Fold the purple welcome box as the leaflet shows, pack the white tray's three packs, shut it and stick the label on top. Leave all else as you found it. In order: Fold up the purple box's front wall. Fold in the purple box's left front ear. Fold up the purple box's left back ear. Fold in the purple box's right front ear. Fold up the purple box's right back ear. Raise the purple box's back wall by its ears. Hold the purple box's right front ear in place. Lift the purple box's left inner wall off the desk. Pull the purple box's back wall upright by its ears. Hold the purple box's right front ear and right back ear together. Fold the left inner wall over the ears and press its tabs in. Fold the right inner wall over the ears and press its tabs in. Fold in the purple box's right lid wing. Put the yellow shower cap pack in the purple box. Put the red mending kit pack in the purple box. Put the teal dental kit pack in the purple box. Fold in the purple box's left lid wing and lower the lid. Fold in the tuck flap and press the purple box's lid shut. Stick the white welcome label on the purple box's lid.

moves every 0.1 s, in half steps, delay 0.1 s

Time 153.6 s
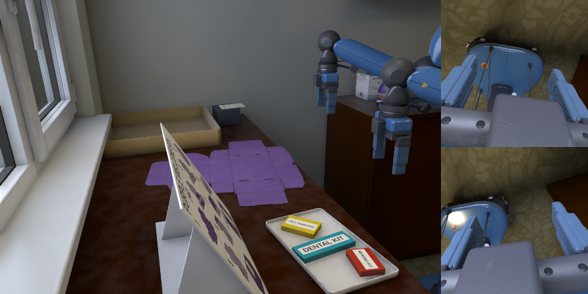C520 R589588573500600500493500600094e660554544 L602599471500600500493500600094e673556436

hold
B501499500
B504496500
R500500500 B508492499
B513488499
B517484499
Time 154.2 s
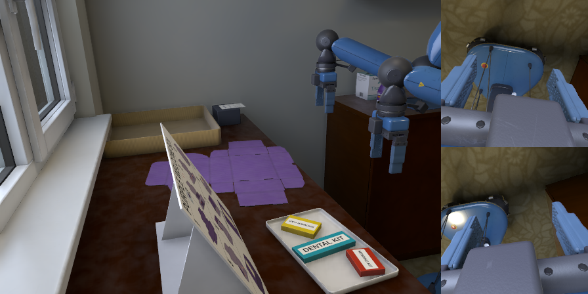C520 R587587575500600500493500600094e658554546 L600599473500600500493500600094e671556438

B520480499
B523477498
B527475498
B529473498
B531470498
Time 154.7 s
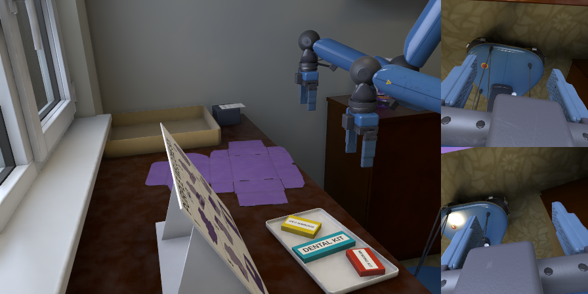C520 R574588587500600500494500600094e646554557 L586599485500600500494500600094e658556449

B533468498
B535467497
B536465497
B537464497
B537465498
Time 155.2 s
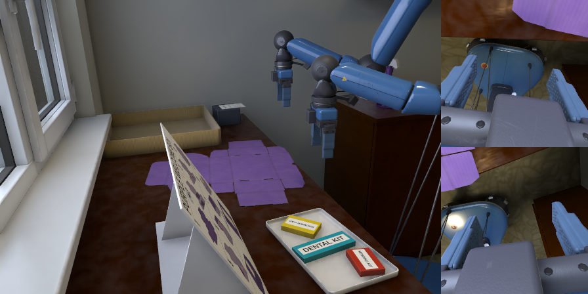C520 R554588606500600500495500600094e627554574 L566599504500600500495500600094e638556466

B536466498
B535466497
B535466497
L502498499 B533468498
B531471498
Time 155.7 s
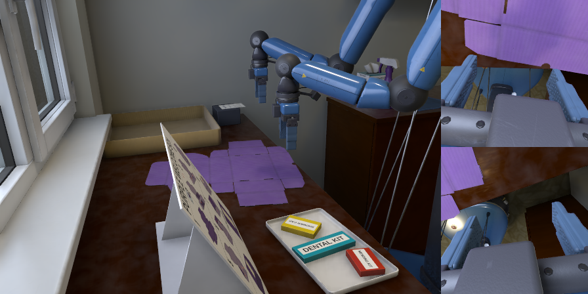C520 R534588626500600500496500600094e606554593 L544599523500600500496500600094e616556485

B528473498
B526475498
B523478499
B519482499
B515485499
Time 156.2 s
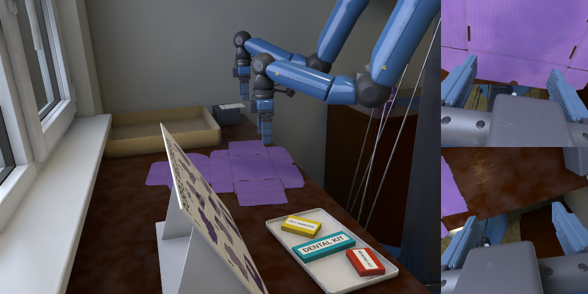C520 R520588640500600500497500600094e590553608 L529599537500600500496500600094e600556500

B512489499
B508493499
B503497499
hold
hold
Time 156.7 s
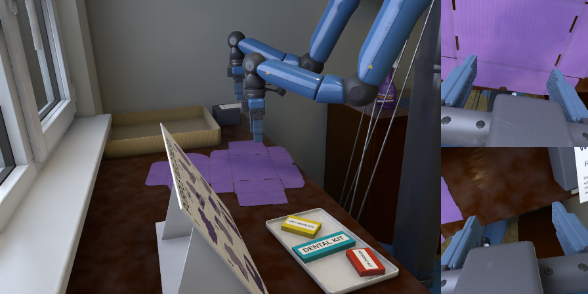C520 R515588645500600500497500600094e585553613 L524599542500600500497500600094e594556505

hold
hold
hold
E504500
E523501
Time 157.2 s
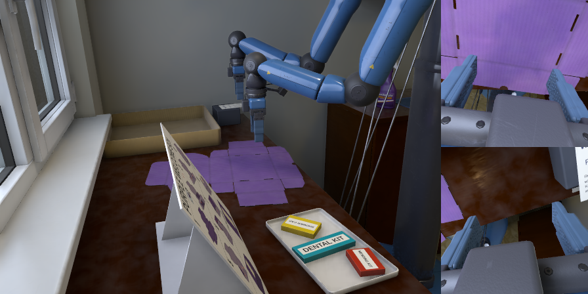C520 R516588645500600500497500600094e585554613 L525599542500600500497500600094e594556505

E548503
E567504
E565504
E544502
hold
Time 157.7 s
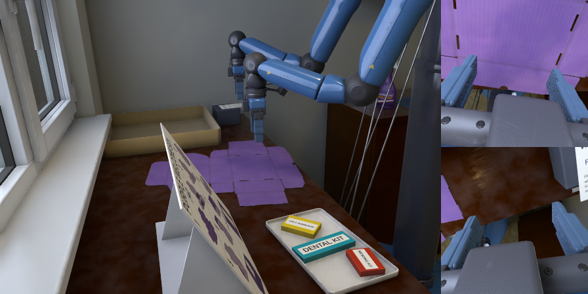C520 R516588645500600500497500600094e585554613 L525599542500600500497500600094e594556505

hold
hold
hold
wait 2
R497506472498488502486 L514502498500516500460
R492512440494476506500 L532504495500534500460
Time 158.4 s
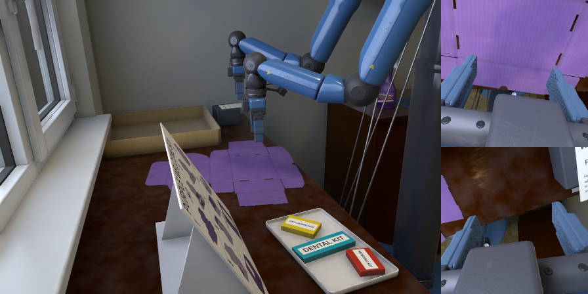C520 R516588645500600500497500600094e585554613 L525599542500600500497500600094e594556505

R489518410490464510500 L548506492500548500460
R488522390488454512500 L558508490500560500500
R488526382488452512500 L560512490500566500460
R486526381488452514500 L558516492500566500460
R484526381486450514500 L556520494500566498460
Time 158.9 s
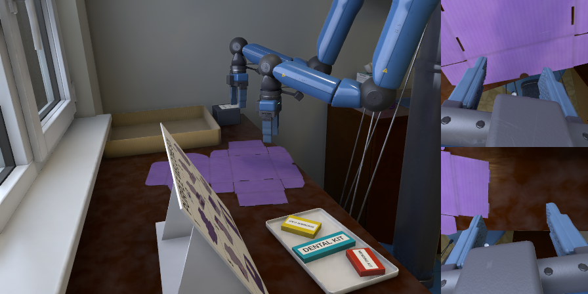C520 R513594619494599490462507592080e591557606 L538601540499600500544500590063e605559500

R486526381486450512500 L552524492500566498460
R486526381486450512500 L550530494500566500460
R488526382486452512500 L548536494500566500460
R488526382486452514500 L546540494500566500472
R488528382488450514500 L542540493500564500500
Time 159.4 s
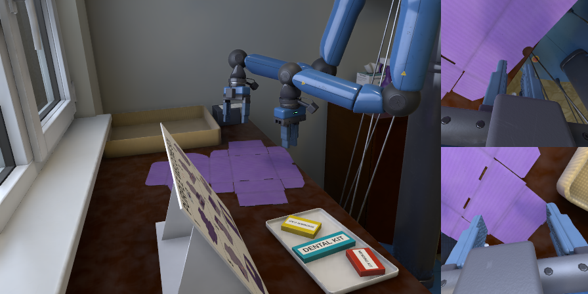C520 R509601586491596474423510563080e593557599 L552609538500600500589500545015e618561493

R488532382488450512500 L534534493500552500500
R488534384486452512500 L526526495500538500500
R488532384486452512500 L514514498500522500500
R488530388486452512500
R491526408488460512500
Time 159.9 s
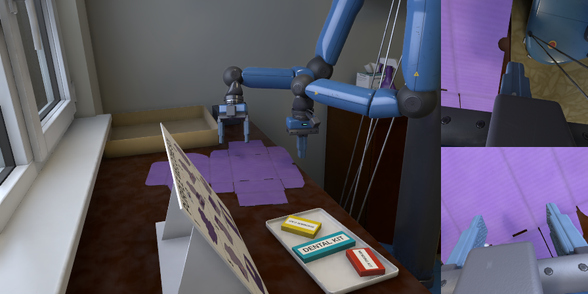C520 R506610554497591459402506520080e586555592 L561617536500600500600500504000e625561488

R492518432492472510500
R495508464496484504500
R498502490
hold
hold
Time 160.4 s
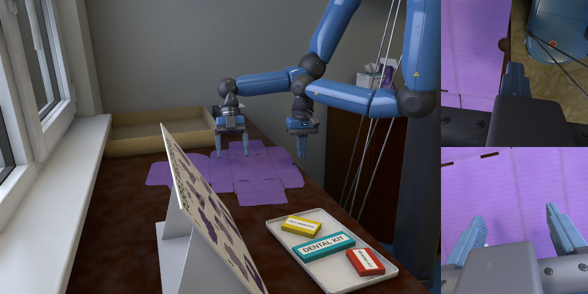C520 R504615538502588453400501496080e579552587 L561617536500600500600500503000e625561488

R500524500500502502500 L502520498500500498500
R502548498 L502540496
R502546498 L502538498
R500532500 L502526500
R500518502 L500514500
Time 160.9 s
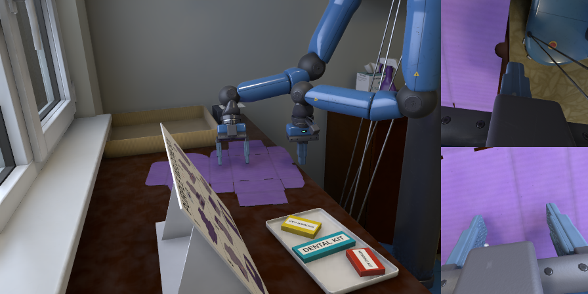C520 R505622538501588453400500497080e578551587 L561623536501600500600499503000e625561488

hold
hold
L498500500
L498500500
L492502500
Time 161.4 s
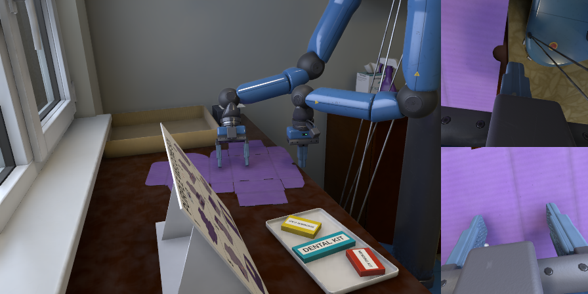C520 R504623538501588453400500497080e578551587 L561625536500600500600500503000e625561488

L484504499
L482502499
L486500500
L492500500
L492498500
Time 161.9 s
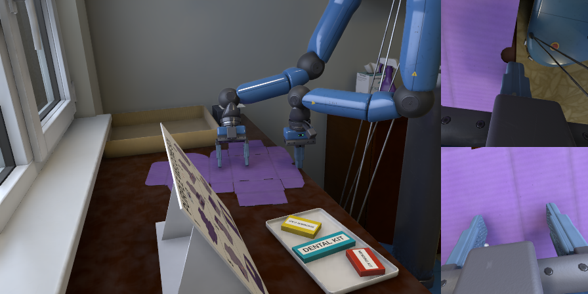C520 R504623538501588453400500497080e578551587 L559625536501600500600499503000e623561490

L492492500
L492486500
L492478502
L492474502
L488470502
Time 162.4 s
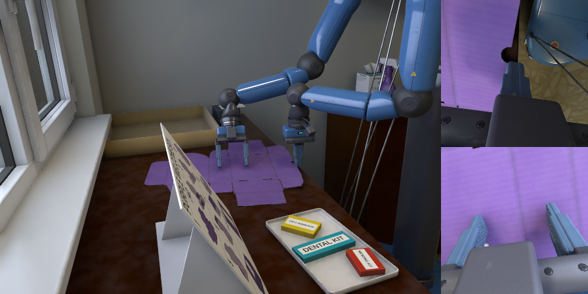C520 R504623538501588453400500497080e577551587 L558623536501600500600499503000e622561490

L482466501
L476464501
L470464501
L464468501502500504500
L464474499502500506500
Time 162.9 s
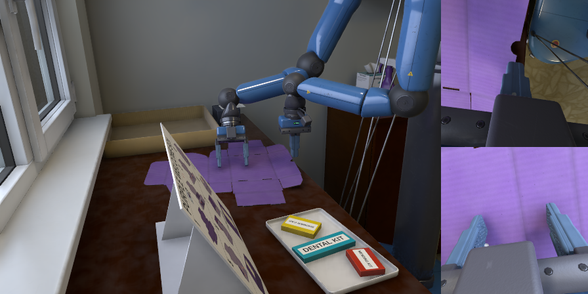C520 R504623538501588453400500497080e577551587 L554614536501600500600499503000e620561492

L464482497502500508500
L462490499502500512500
L460498499503498518500
L458504497505498522500
L456508495507500522500
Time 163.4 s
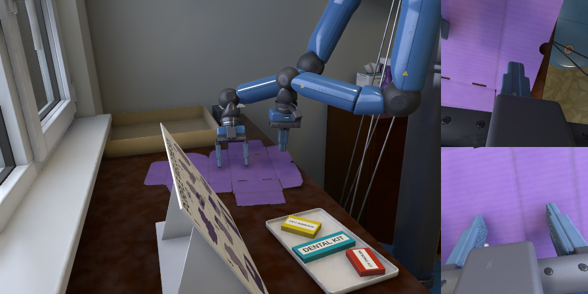C520 R504623538501588453400500497080e577551587 L543610535490600502599509504000e617561493

L456510493509500522500
L458512487511498520500
L461514479513498516500
L463520477514498510500
L467526475514498506500
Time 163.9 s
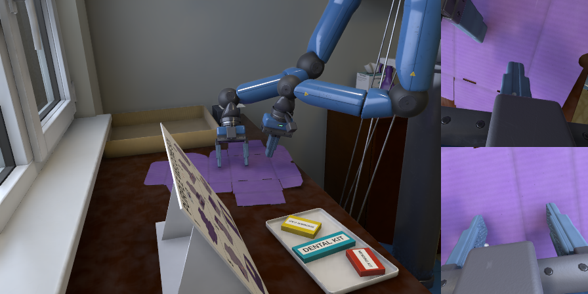C520 R504623538501588453400500497080e577551587 L533613533473596510596527507000e620561491

L473530477512500504500
L481530481510500500500
L486526488506500500500
L490520494504500500500
L496510498
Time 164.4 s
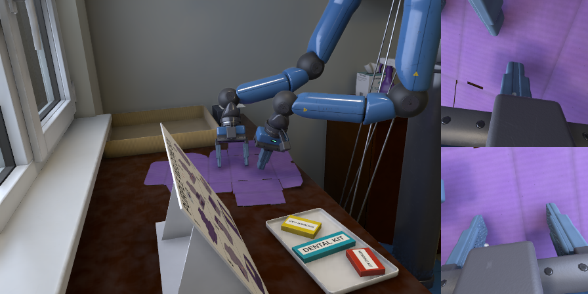C520 R504623538501588453400500497080e577551587 L525621527469593521595529511000e620561491

L502498500
L522470501498500500500
L546446499494500498500
L568454490494500494500
L579480481494502492500
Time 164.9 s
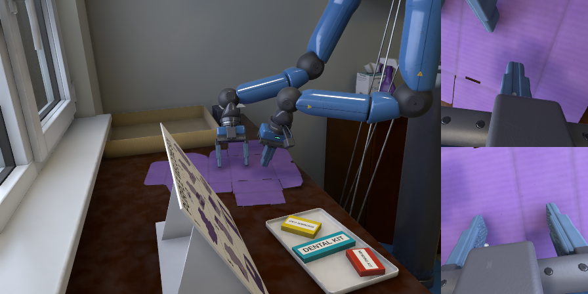C520 R504623538501588453400500497080e577551587 L530616526469593520595529510000e624561490

L565508456494502490500
L546526433496502490500
L523530421496502490500
L507526418496502490500
L496520430496502492500
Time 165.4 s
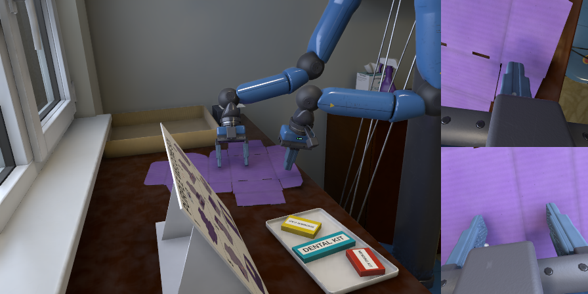C520 R504623538501588453400500497080e577551587 L545617513478596516597521508000e637560488

L494514448498500494500
L495508470498500496500
hold
L498500500
hold
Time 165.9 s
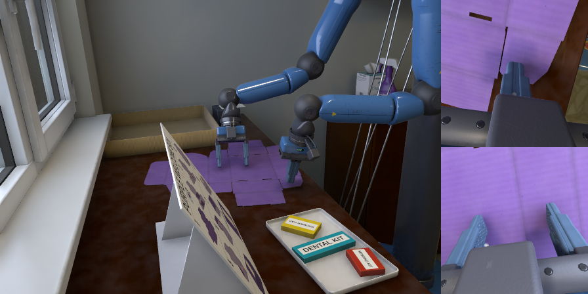C520 R504623538501588453400500497080e577551587 L545621501483597515598517506000e635560490

L500498502
L508486508498500498500
L517474519496500496500
L529482545492502492500
L536496569490502488500
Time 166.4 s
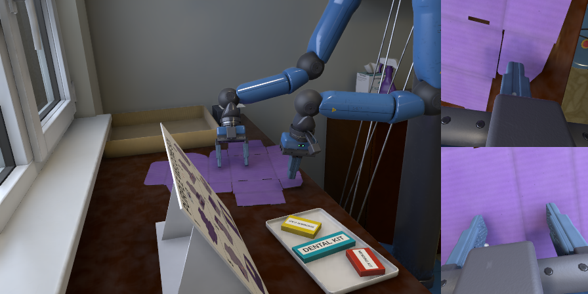C520 R504623538501588453400500497080e577551587 L546618503484598514599515506000e636560490

L537502579488502488500
L537502581488502486500
L537504579488502486500
L534510577490502488500
L522526567494500490500
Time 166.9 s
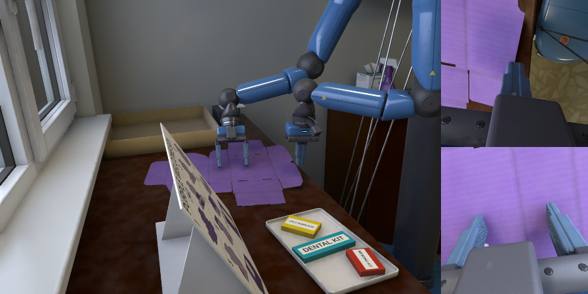C520 R504623538501588453400500497080e577551587 L557617524496600502600504503000e631561486

L508538548
L501534526
L500522508
L498510502
L498504500
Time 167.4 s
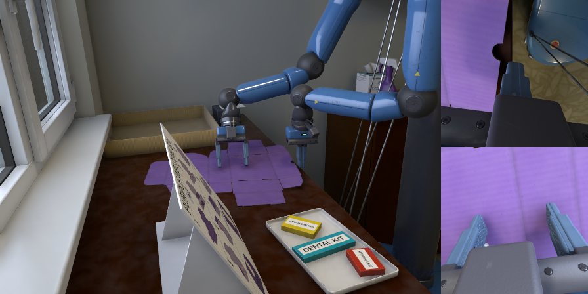C520 R504623538501588453400500497080e577551587 L560625535500600499600500503000e625561488

hold
L500500500
L498500500
L490500500
L482500501
L482500501
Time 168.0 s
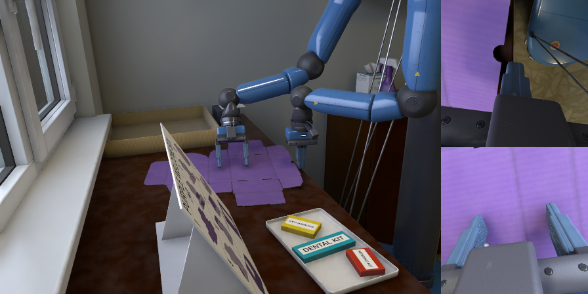C520 R504623538501588453400500497080e577551587 L559625535500600500600500503000e624561489

L486500500
L488500500
hold
L490498500
L490494500
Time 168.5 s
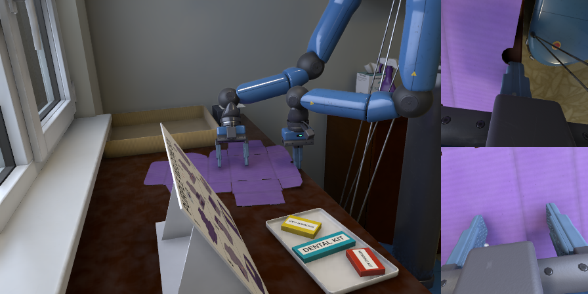C520 R504623538501588453400500497080e577551587 L557625535501600500600499503000e622561490

L490490502
L490486502
L488482502
L486478502
L484476501
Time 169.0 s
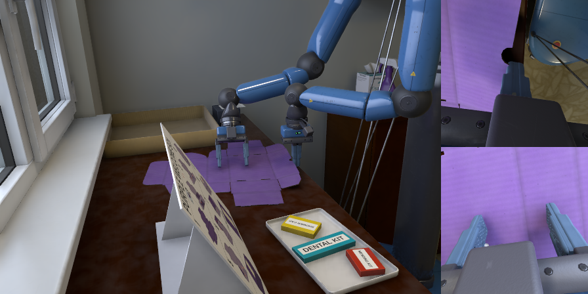C520 R504623538501588453400500497080e577551587 L556623535501600500600499503000e622561491

L480474501
L476472501
L472472501
L468474501500500504500
L464474501502500506500
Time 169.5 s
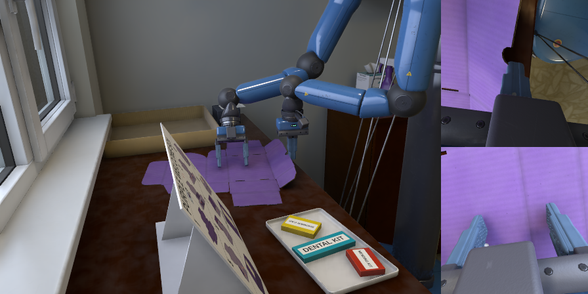C520 R504623538502588453400500497080e577550587 L553617535501600500600499503000e619561492

L460478501504500510500
L456484501504498514500
L454492500503498520500
L452500498505500524500
L452506496507500524500
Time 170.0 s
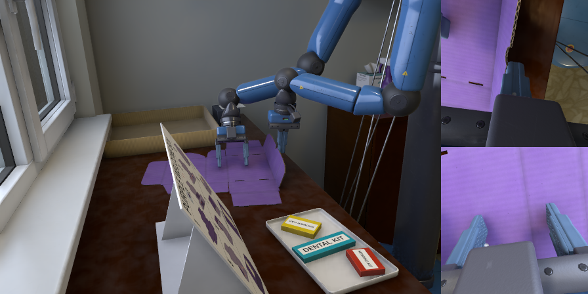C520 R504623538501588453400500497080e577550587 L542611535491600502600509503000e616561494

L452508492509498524500
L454512487511496520500
L457516481513498516500
L461522477514498512500
L465528473512498506500
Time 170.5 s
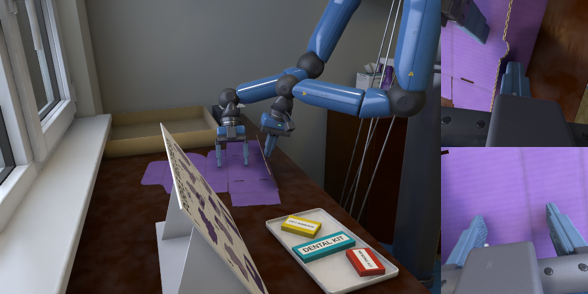C520 R504623538501588453400500497080e577551587 L531613533472595512596528506000e619561492

L471532473512500502500
L475534475510500502500
L483536477504498500500
L489540482502498498500
L491540484
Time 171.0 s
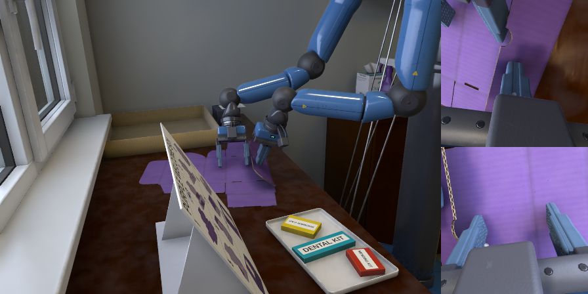C520 R505623538501588452400499497080e577550587 L524617529468592522595531509000e619561491

L499532484
L519506485492498496500
L544478485490498494500
L567472484492498490500
L577482477494500490500
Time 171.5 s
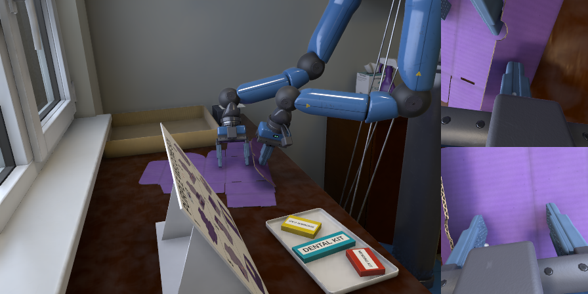C520 R505623538501588453400500497080e578551587 L529615527469593520595530509000e623561490

L566506454494502490500
L546524433494502490500
L523530421496502490500
L505528418496502490500
L496522430496500492500
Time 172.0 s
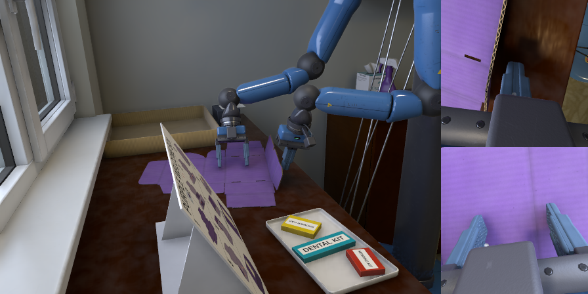C520 R504623538501588453400500497080e578551587 L543616515477596516597523507000e635560488

L494514448496500494500
L495506472
L496502490
hold
hold
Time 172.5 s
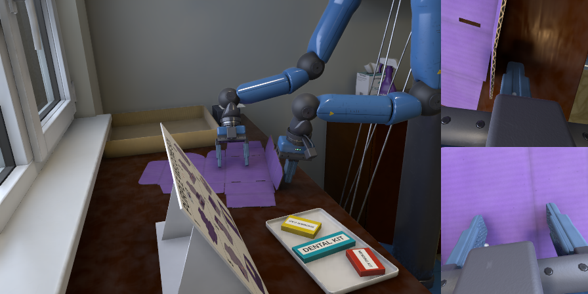C520 R504623538501588453400500497080e578551587 L543620500482597515598517506000e633561490

L486500496500502500500
R502512500 L470500489500506500500
R502514498 L456502485500508498500
R502516500 L449502482502506496500
L444500492502504494500
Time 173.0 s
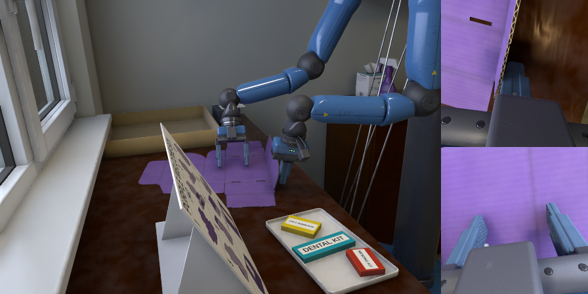C520 R504623538501588453400500497080e577551587 L537620498483597515599517502000e627561491

L442498504502502492500
L447496520504502492500
L453496534504502492500
L463496545502500492500
L476494553502500492500
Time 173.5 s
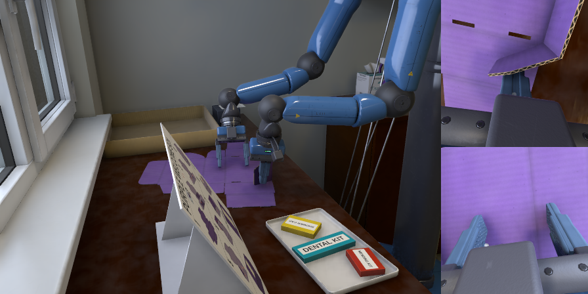C520 R504623538501588453400500497080e577551587 L524620501490598519599510499000e609560490

L492496556504502494500
L506498556504502494500
L520502553504502492500
L531504545502502492500
L533506533502500494500
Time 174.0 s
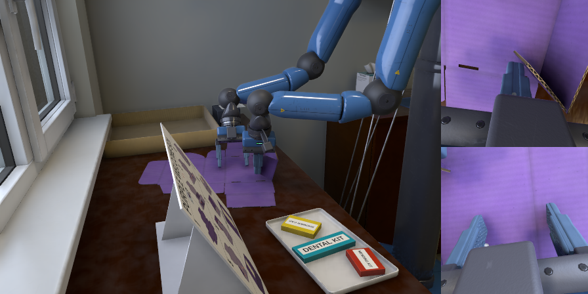C520 R504623538501588453400500497080e577551587 L523619516497598521600503498000e604559493

L527506521502500496500
L514502508
L500502500
L477500483500500500500
L459498463498500504500
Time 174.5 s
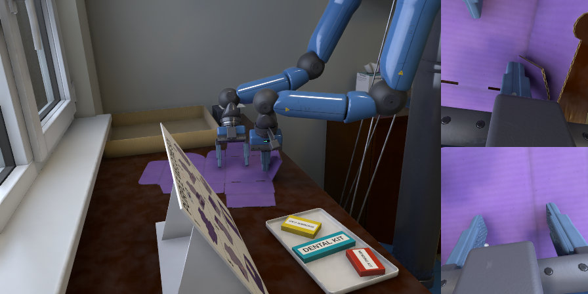C520 R504623538501588453400500497080e577551587 L529619521500598522600501498000e607560493

L460498431496498510500
L471502407496492512500
L475502409494474506500
L472500425494452500500
L460496449494436494500
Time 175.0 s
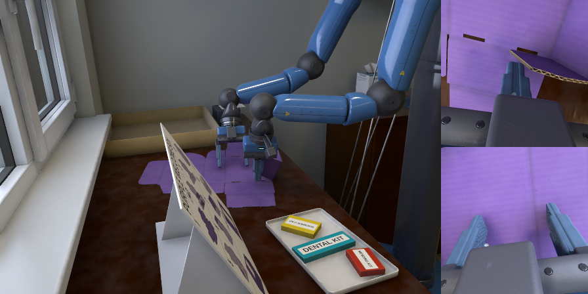C520 R504623538501588453400500497080e577551587 L520619503492598518599507507000e605560491

L447494466494428490500
L441494476494424490500
L441496480496424490500
L440500484496424490500
L440504488496424488500
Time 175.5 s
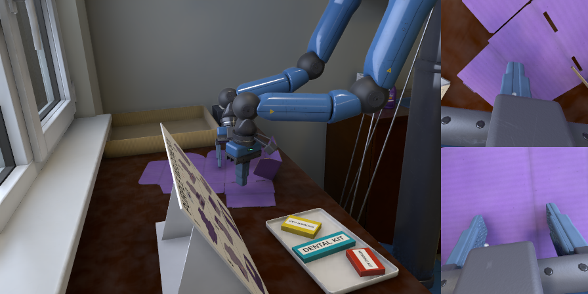C520 R504623538501588453400500497080e577551587 L507618493491599508573501568000e592556490

L440506492496424488500
L440506492496426490500
L450504494496440492500
L464504497496456494500
L480504499498476496500
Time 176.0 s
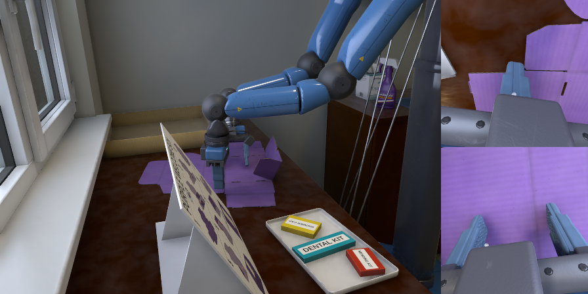C520 R504623538501588453400500497080e577551587 L491619490499600500513500599000e571546490

L492502500500492500500
hold
hold
hold
hold
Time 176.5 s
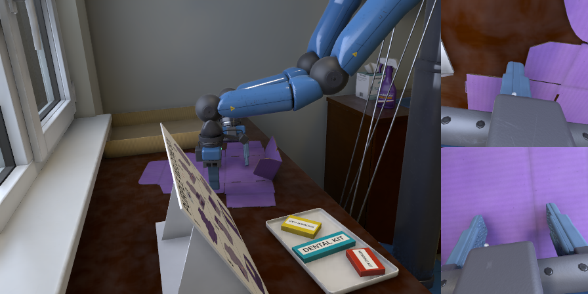C520 R504623538501588453400500497080e577551587 L489619490500600499502501600000e567543490

hold
L496504498
hold
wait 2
L498520502
L498538504502500498500
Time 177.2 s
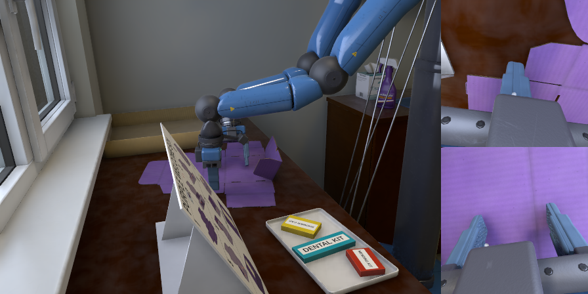C520 R504623538501588453400500497080e577551587 L489620490500600499502501600000e567543490

L498536502
L498524500
L498512500
hold
hold
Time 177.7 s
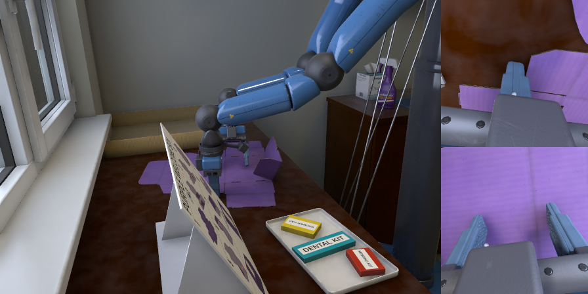C520 R504623538501588453400500497080e577550587 L489625490500600500502500600000e564540490

L498506508
L497504516
L497502520
L497502516
hold
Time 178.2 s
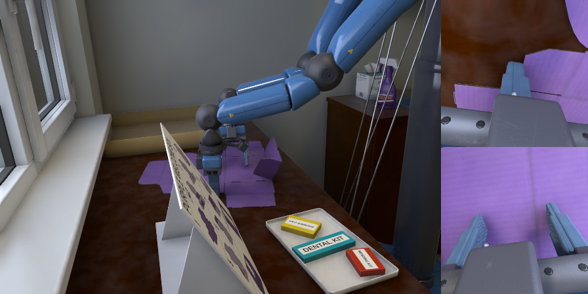C520 R504623538501588453400500497080e577551587 L489625492500600500502500600000e564541491

L498498512
L498494512
L498490512
L500484512
L500480512
